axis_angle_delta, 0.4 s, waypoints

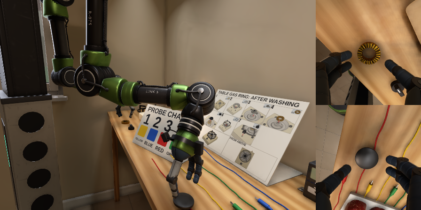R 148 -488 59, 2 0 -100, 100 7 2, 65, tips 0 -41 145, 12 40 146, -12 40 146. L 452 241 57, -1 2 -100, 44 -90 -2, 61, tips 0 40 145, 12 -38 146, -12 -39 146. Base. Camera -201 -732 359, 69 70 -19, 71 -70 1

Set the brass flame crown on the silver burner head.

right position: 0.0 0.0 0.0; gripper: 6.5; thumb: 0.0 0.0 0.0; index: 0.0 0.0 0.0; middle: 0.0 0.1 0.0
left position: 0.1 0.0 -3.8; rotation: 0.76 0.65 -0.02 0.5; gripper: 5.2; thumb: 0.0 -0.5 0.0; index: 0.0 0.5 0.0; middle: 0.0 0.5 0.0
base: 0.0 0.0 0.0
